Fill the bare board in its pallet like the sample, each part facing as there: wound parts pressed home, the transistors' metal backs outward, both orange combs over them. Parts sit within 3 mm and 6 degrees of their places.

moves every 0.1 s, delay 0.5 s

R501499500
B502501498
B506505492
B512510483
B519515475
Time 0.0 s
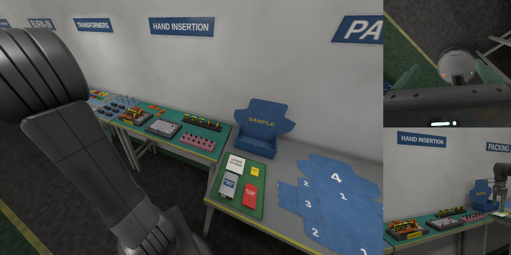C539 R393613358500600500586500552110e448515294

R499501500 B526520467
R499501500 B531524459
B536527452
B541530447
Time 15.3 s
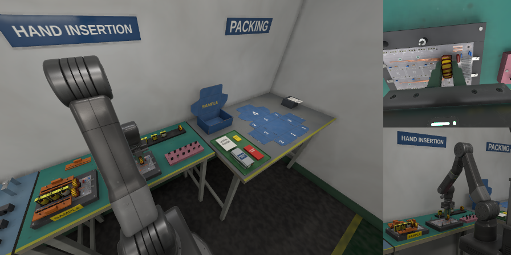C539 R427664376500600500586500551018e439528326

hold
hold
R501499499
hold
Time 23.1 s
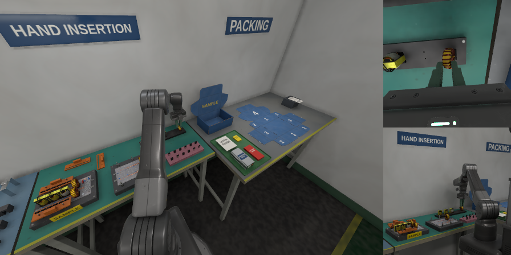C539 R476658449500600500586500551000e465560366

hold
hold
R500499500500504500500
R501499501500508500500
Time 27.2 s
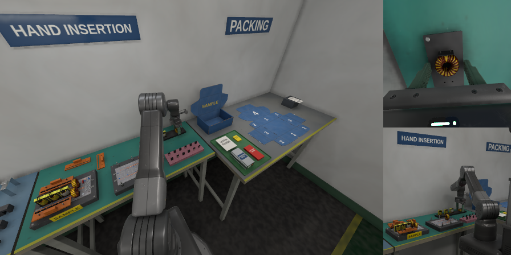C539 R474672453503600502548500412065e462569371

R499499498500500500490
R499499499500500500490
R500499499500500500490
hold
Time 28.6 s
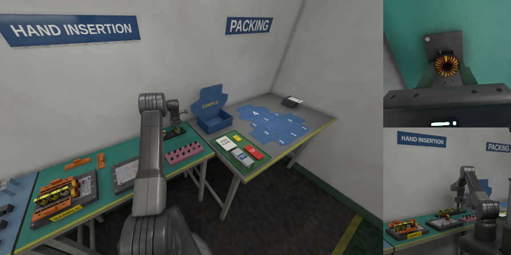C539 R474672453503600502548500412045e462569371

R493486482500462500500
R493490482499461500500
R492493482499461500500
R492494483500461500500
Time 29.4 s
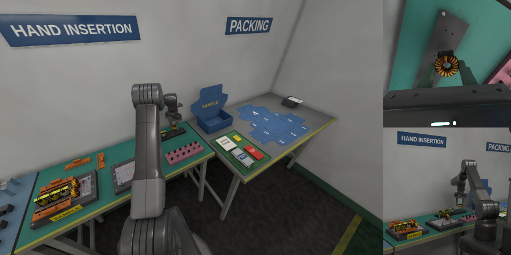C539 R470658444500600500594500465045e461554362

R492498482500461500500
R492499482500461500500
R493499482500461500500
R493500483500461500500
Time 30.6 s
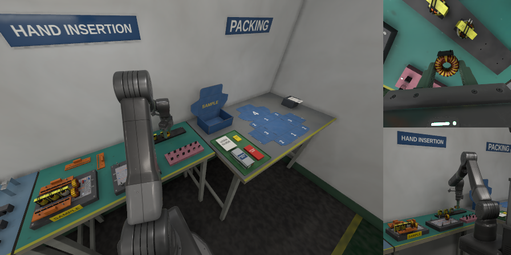C539 R460658423500600499516501599042e456541349

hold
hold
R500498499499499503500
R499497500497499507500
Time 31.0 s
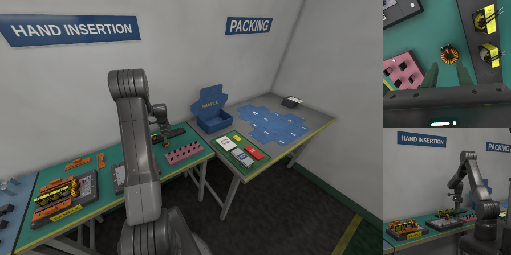C539 R457663416500600499465501594030e455541349

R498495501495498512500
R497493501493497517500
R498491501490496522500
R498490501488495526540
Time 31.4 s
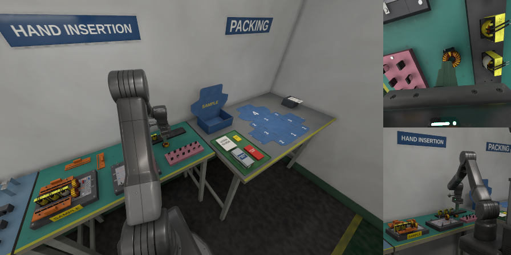C539 R457664416499600499463500593000e455541349

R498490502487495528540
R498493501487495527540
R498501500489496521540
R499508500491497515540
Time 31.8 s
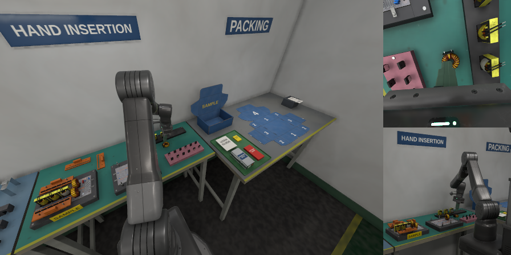C539 R456662417479597490459500591000e462544353

R499510499495498508540
R500508499
R499504498
R500501499500500500500
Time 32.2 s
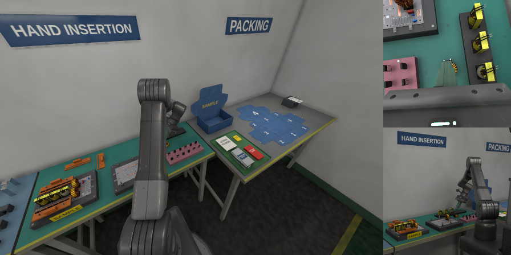C539 R455659418445578471453500588014e473556363

hold
R500499499
hold
R500502499500499500500
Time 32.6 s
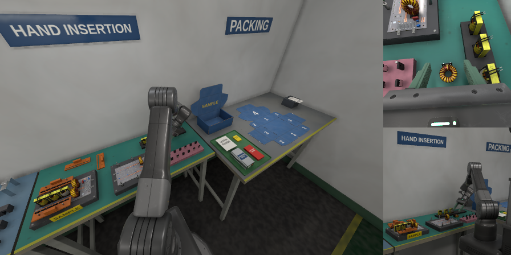C539 R455663418438570465450500587065e474562367

R501504499500497500500
R501505499500496500500
R500504498500497500500
R499505498
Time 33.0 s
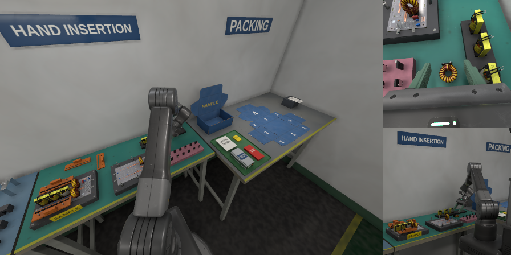C539 R455663418438570465450500587065e474562367

R500506499
R500509499
R500512499
R499514499
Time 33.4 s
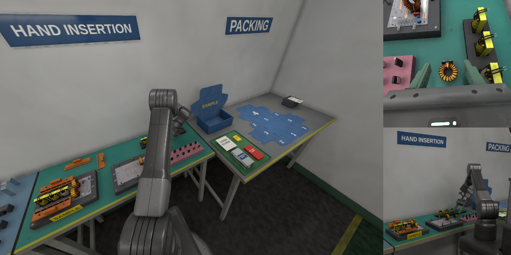C539 R455665418440570462447500585065e474564369

R500513499
R500509499
R500505499
hold
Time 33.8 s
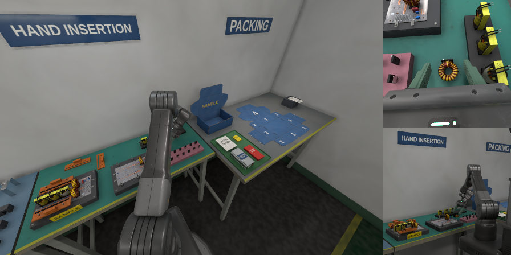C539 R455669418440570462446500584065e474567370

hold
R500500499501500500460
R500500499501500500460
R500499498500500500460
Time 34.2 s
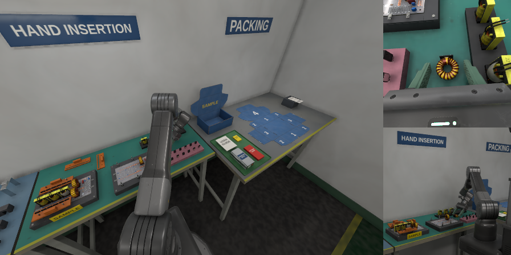C539 R455674418440570462446500584065e474570372

hold
R499499499500500500460
R499499499500500500490
R500499499500500500490
R500499499500500500490
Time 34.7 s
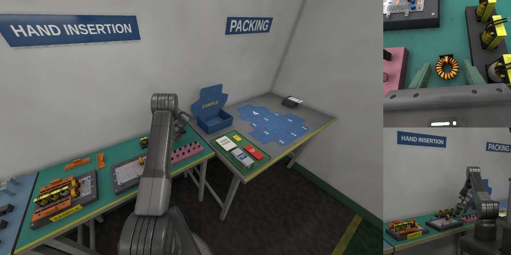C539 R455674418440570462446500584065e474570372

hold
hold
hold
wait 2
R500493499
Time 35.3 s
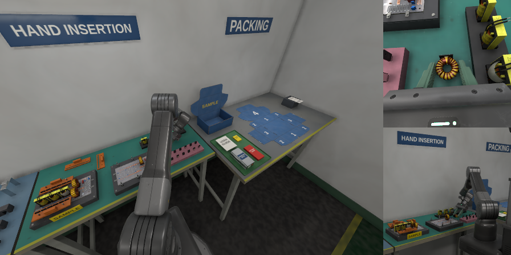C539 R455674418440570462446500584045e474570372

R500486499501500499500
R501476501502500498500
R502470504503500495500
R505471508506500491500
R507475512509500487500
R509482514510500485500
R509487515510500484500
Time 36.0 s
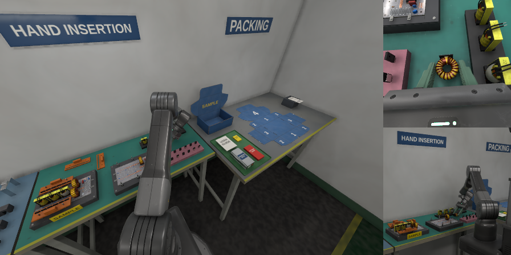C539 R455669418441571463447500584045e474566370

R509491515510501484500
R509493514510501485500
R509494514510500485500
R509495515510500484500
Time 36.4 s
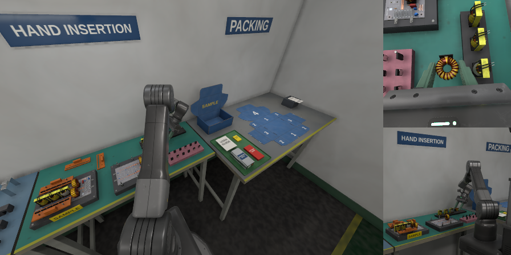C539 R458659423455584471447500584045e470556364

R509495515510501484500
R510496514510501485500
R510497514510500485500
R509497515510500484500
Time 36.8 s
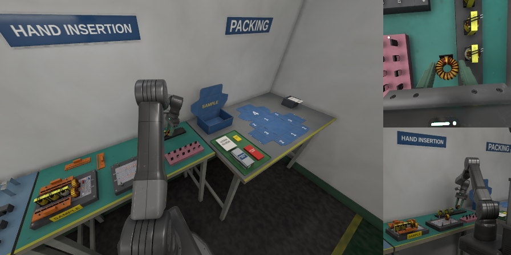C539 R463656430476596485447500585045e465551360

R509498514510500484500
R509498514510500485500
R510498514510501485500
R510498514510501484500
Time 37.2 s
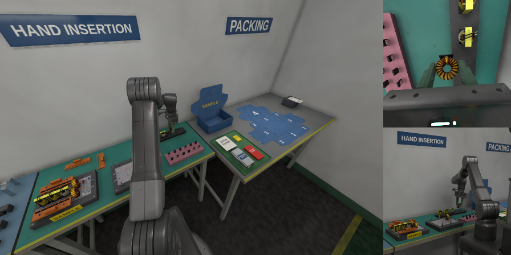C539 R467654437498600499448500585045e461549357

R509499514510500484500
R509500514510500484500
R509502514509501484500
R509503514509501485500
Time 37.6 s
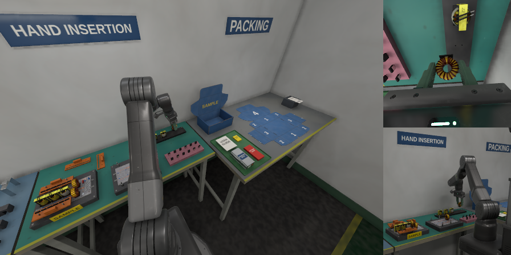C539 R472654444521597513448500586045e456549357

R509506514510500485500
R508510513510500486500
R506516510507500488500
R504518507505500492500
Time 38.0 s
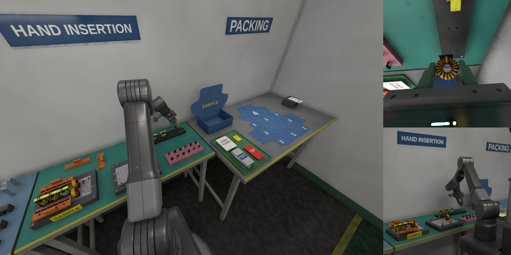C539 R476655451546584527449501586045e453553359

R502516503503500496500
R501511500501500498500
hold
R500500498
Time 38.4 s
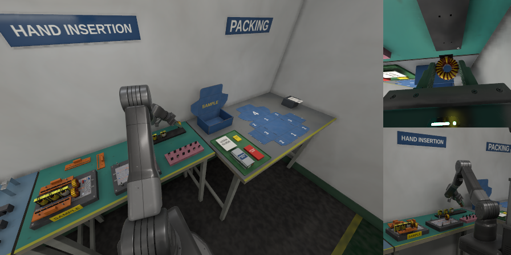C539 R479659456560572535449500586045e451561365

hold
hold
R500500499501500500500
R499502499502500501500
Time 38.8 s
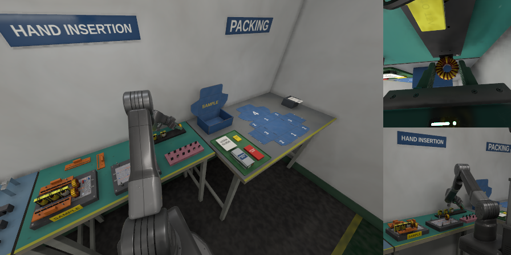C539 R480665457563568537449500586045e450565367

hold
hold
R500499499
hold
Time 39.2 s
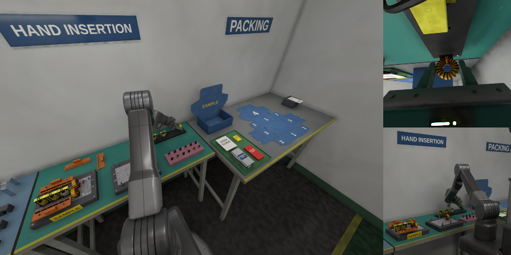C539 R480665457563568537449500586045e450565367

R500500499
R500500498
R500501498
R500501499
R500502499
R500502499
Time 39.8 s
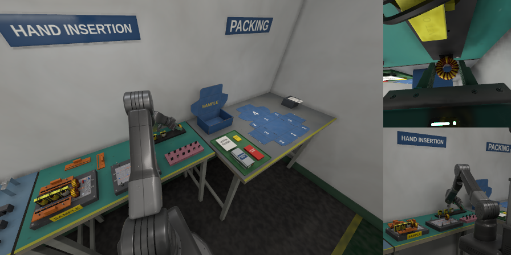C539 R480666457562568538449498586045e450566367

hold
hold
hold
R500499499500500500510
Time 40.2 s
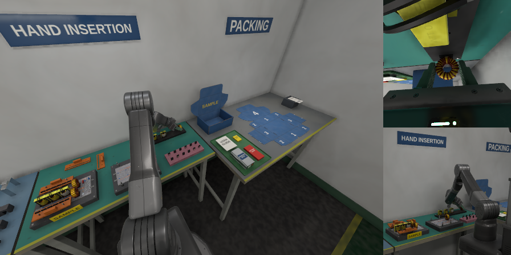C539 R480667457562568538449498586045e450566368

R500499499500500500508
hold
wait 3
R497496497
R494490495
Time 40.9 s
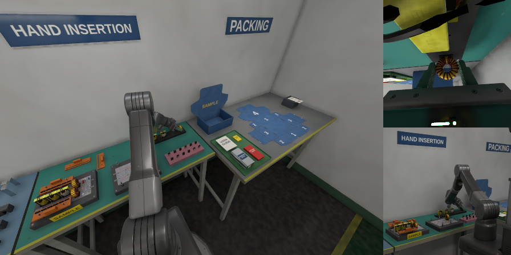C539 R480668457562568538449499586045e451567368

R490484493499500503500
R486479491495500508500
R485479489491502515500
R487482489488507522500
R489487491487513527478
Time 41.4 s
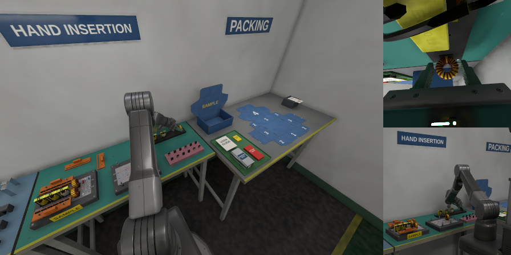C539 R479667457562568538449499586053e450565367

R491492493488520529500
R494494496491527527500
R498495498494532524500
R502497501497536520500
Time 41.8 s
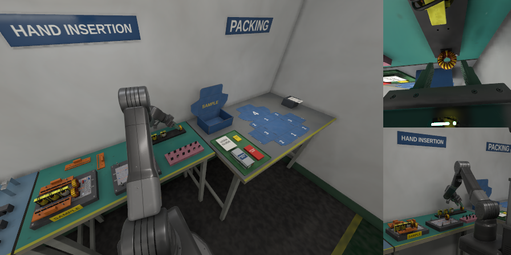C539 R474659453551581530452498588053e450557362

R505498503500538515500
R508498505501539510500
R512499506501539504500
R514501507500539501500
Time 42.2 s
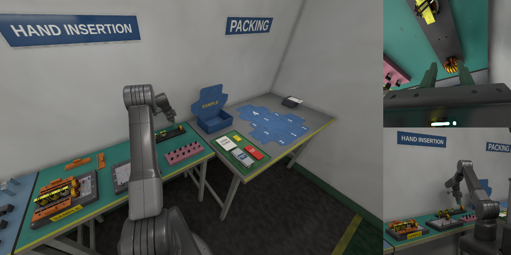C539 R470656451519598505484498599031e457559365

R513502507500537500500
R511503506500532500500
R509503504500526500500
R506502502500517500500
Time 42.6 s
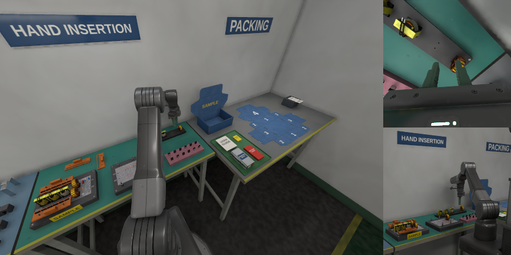C539 R473655453500600501541499591031e463562367

R502502500500507500500
hold
R499500499
hold
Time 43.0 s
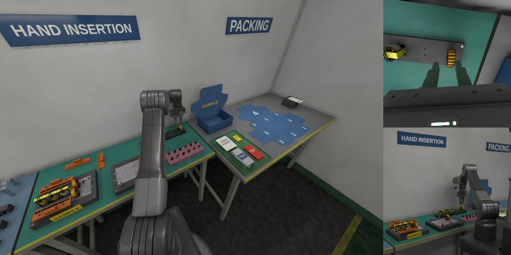C539 R478657456500600500580500559031e466567370

hold
hold
R499499497500516500500
R498499495500532500500
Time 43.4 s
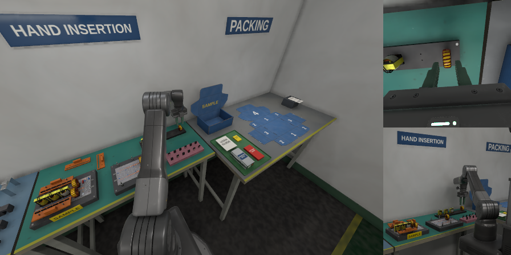C539 R479658457500600500586500550031e466567371

R497498494500543500500
R497498493500549500500
R498499494500551500500
R498499495500552500500
R499499496500552499500
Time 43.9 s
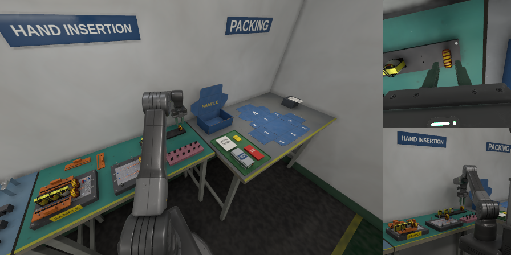C539 R479658456500600500596500529031e466567370

R499499497500552499500
R499499498500552500500
R500499499501552500500
R501499500501552500500
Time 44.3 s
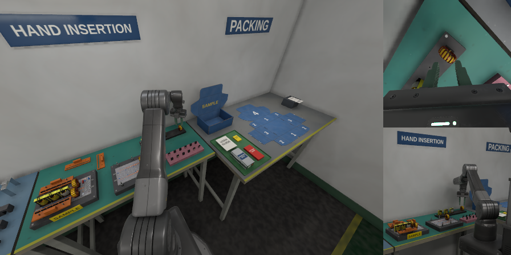C539 R478658454500600500590500456031e466565369

R501499501500552500500
R501499502500552500500
R502499503500551500500
R502498503500548500500
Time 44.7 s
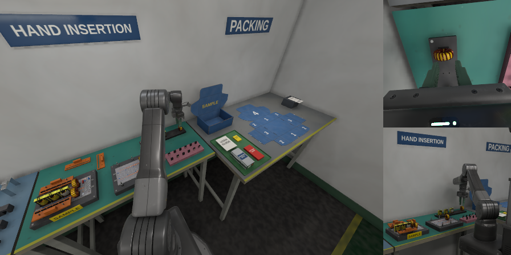C539 R478658454500600500533500406031e466564369

R502499503500543500500
R501499502501535500500
R501499501501527500500
R500498500500515500500
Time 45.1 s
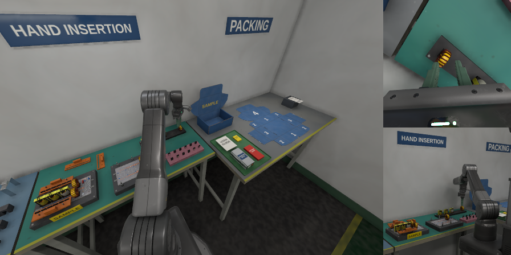C539 R479658455500600499457499410031e466566370

hold
hold
R500499499
R500500499
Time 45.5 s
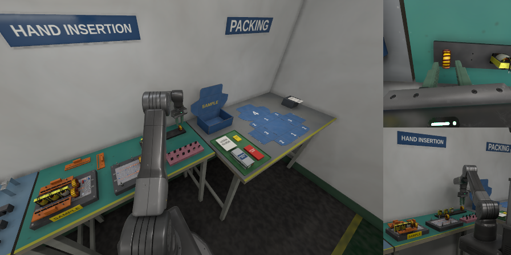C539 R479658457500600500417500445031e467567370

R500505499501501500500
R499510499
R499515498500501500500
R499517498
R500515499
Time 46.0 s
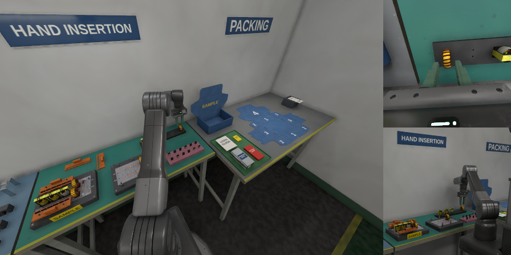C539 R480658457500600500415499448031e467568371

R500512499
R500508499
R500505499
hold
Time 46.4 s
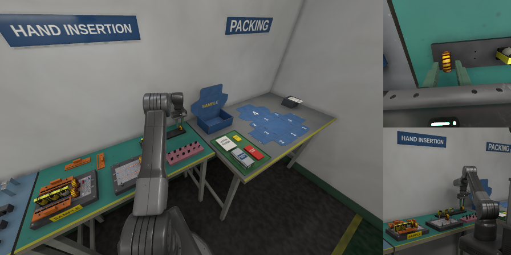C539 R479664457500600500414500449031e466570372

hold
R499499499
R499499499500500500468
hold
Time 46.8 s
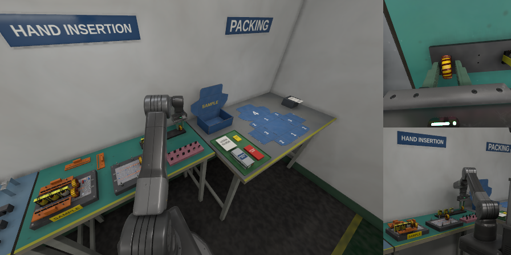C539 R479669457499600500414500449031e467572373

hold
hold
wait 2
R500498498
R500493498
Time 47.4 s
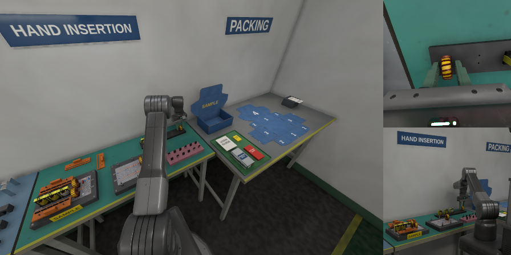C539 R479669457499600500414499449031e466572373

R499486498500499500500
R497477493500494500500
R493471486500487500500
R488471474500477500500
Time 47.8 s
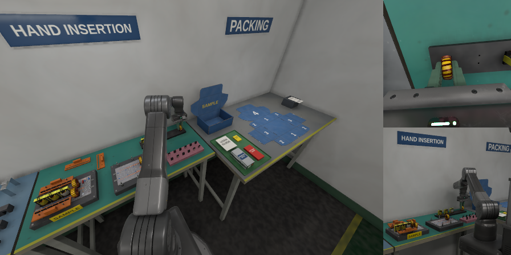C539 R479669457499600500414499449018e466572373

R483474464500467500500
R481479460500463500500
R481484459500462500500
R481488460500462500500
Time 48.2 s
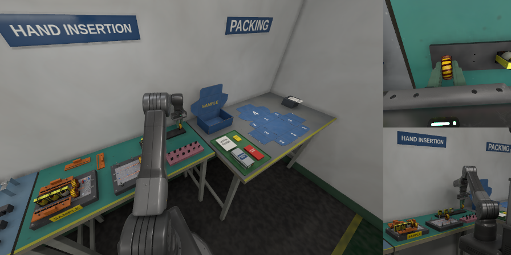C539 R478661454499600500419499441018e466566369

R481489460500462500500
R481490460500462500500
R481490460500462500500
R481491460499463500500
